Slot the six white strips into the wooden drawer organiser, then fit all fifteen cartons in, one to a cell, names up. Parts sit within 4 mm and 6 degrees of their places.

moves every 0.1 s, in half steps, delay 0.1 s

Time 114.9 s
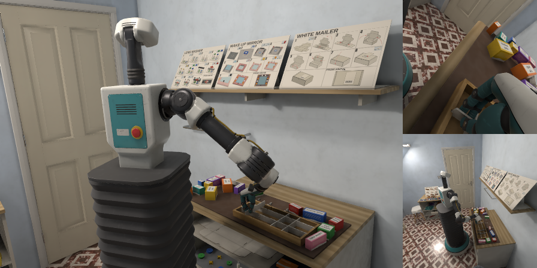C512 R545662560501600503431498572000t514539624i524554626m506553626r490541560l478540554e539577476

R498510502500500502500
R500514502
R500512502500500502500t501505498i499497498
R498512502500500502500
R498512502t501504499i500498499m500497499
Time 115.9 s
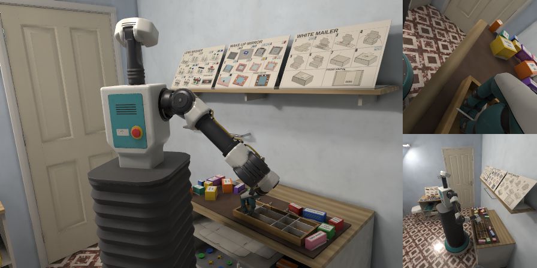C512 R545666560499600503431497572006t515536624i524557626m506556626r490541560l478540554e536581478

Rt500497500i500504499r500500503l501498503
Rr500501503
Rt501501500i500499499m500500499r500500502l501499503
Rr500500502l500500502
hold
Rr500500502l500500501
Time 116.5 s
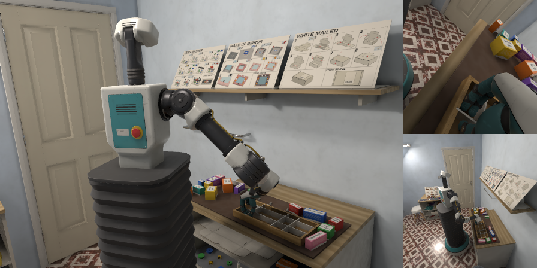C512 R545666560499600503431497572012t515533624i524561625m506560625r490541565l479539559e536581478

Rr500499501
Rr500499501
R500488502
R500470502
R500452502
R498440502
R496440501
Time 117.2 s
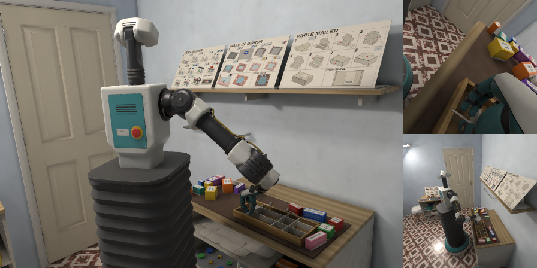C512 R546660560500600503431497572012t515533624i524561625m506560625r490540566l479539559e542574476

R496446501
R496462501
R498480502
hold
hold
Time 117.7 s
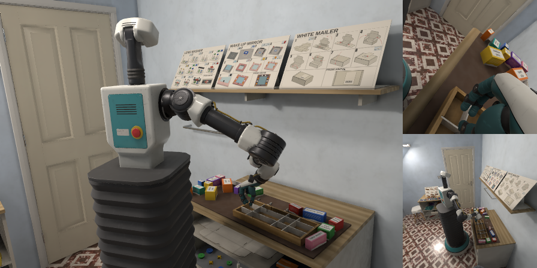C512 R545652560499600503431497572012t515533624i524561625m506560625r490540566l479539559e549563476

B500501500
B503506500
B509516500
R495496505498500500500 B516528500
B523538500
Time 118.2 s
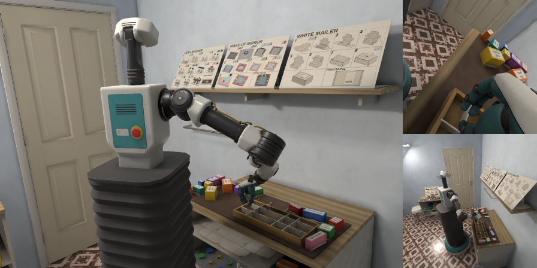C512 R543652562499600504431497572012t515533624i524561625m506560625r490540566l479539559e544563481

B528547501
B531553501
B533558501
B533558500
B531555500
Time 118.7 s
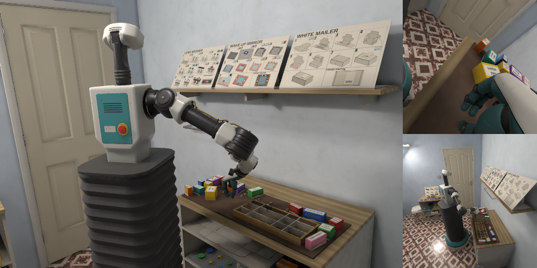C512 R522651586499600503431498572012t515533624i524561625m506560625r490540566l479539559e523563504

B529551501
B525543501
B520533500
B513522500
B506511500
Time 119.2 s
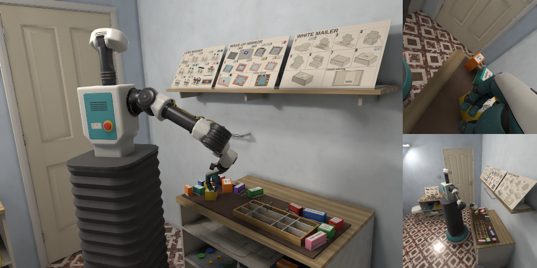C512 R504651606499600502431498572012t515533624i524561625m506560625r490540566l479539559e507563522

hold
hold
hold
hold
hold
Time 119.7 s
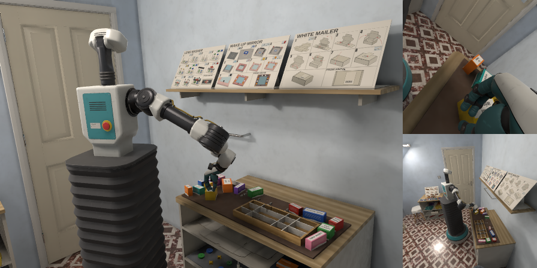C512 R504652606499600503431497572012t515533624i524561625m506560625r490540566l479539559e507563523

hold
hold
hold
R508498513500510500500t500502500i500498500m500498500
R514498528500520500500t500504499i499499500m500499500
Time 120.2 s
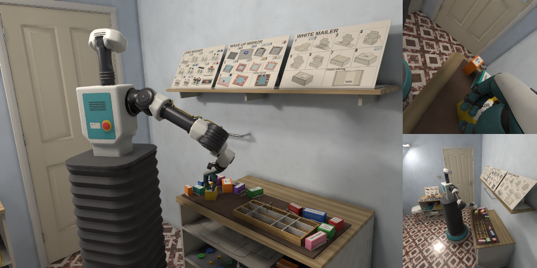C512 R504652607499600503432498573011t515534624i524560625m506560625r490540566l479539559e507563523

R522498544500532500500t500502500i500498500m500498500
R527498549498538500500t500504499i499499500
R532498553498542500500t500498500i500501500m500501500
R532498555500542498500t500499500i500499500m500500501
R532498555500542498500
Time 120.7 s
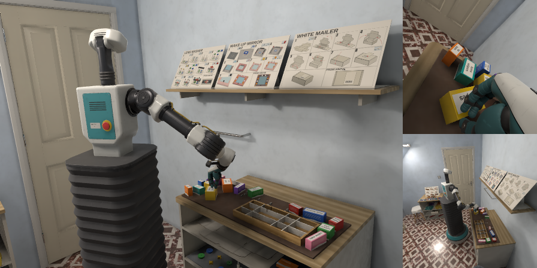C512 R511652617499600502456498590008t515535624i523559625m506559625r490540566l479539559e501575525

R532498553500542498500i500499500m500499500
R532498553500542500500
R532500553500542498500
R532500555500542498500
R532500553498542498500
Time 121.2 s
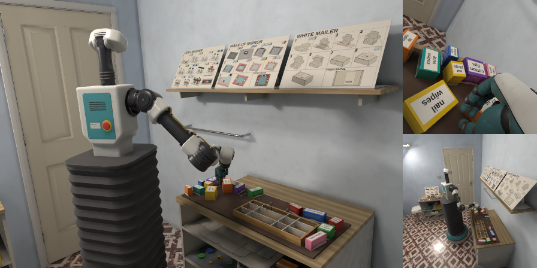C512 R518652629500600502486498599008t515535624i523558625m506558625r490540566l479539559e492588533

R532500553498542500500
R532500553500542500500
R532500553500540498500
R532500553500540498500
R530498553498542498500
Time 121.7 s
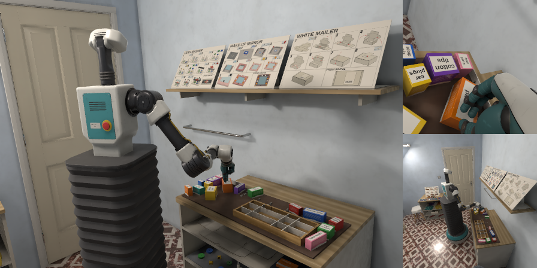C512 R526653641500600501519499598008t515535624i523558625m506558625r490540566l479539559e485597548

R530498553500542500500
R532498553500542500500
R534498554500542498500
R533498551498542498500
R531498551498542498500
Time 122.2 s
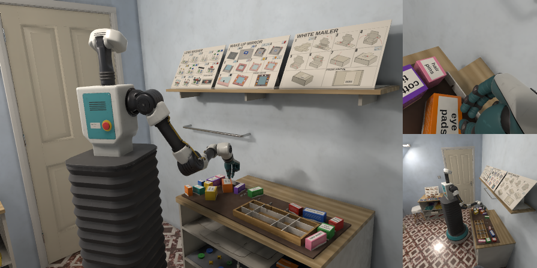C512 R534653653500600500551500586008t515535624i523558625m506558625r490540566l479539559e479600567

R531504549500540500500
R527510547500538498500
R523524536500530498500
R514532526500520498500
R506526511500510500500
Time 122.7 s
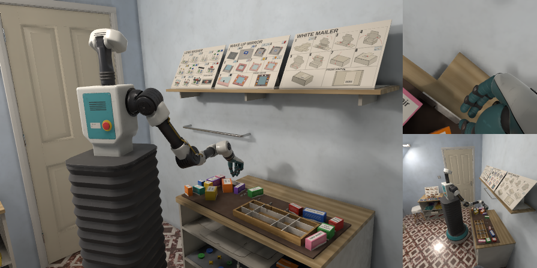C512 R541657664500600500574500568008t515535624i523558625m506558625r490540566l479539559e476597584

R501510504
hold
R498496498500500498500
hold
hold
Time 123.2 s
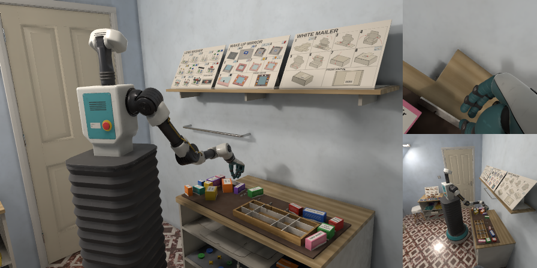C512 R542659665500600500576500565008t515535624i523558625m506558625r490540566l479539559e475597586

hold
hold
hold
R497494495
hold
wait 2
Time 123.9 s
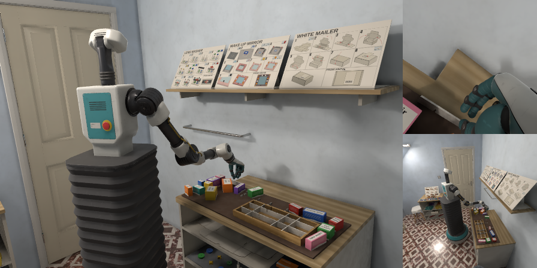C512 R542659665500600500576500565008t515535624i523558625m506558625r490540566l479539559e475597585

hold
R498512502
R500528502
R498538502
R498534500
R496520499
